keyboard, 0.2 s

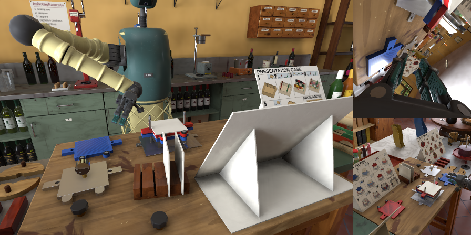R -231 289 742, -7 27 -96, 42 -87 -27, 31. Base. Camera 388, 0 36 93, 100 0 0

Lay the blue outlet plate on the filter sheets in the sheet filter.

> a27 f4 s18 i7 e3 j1
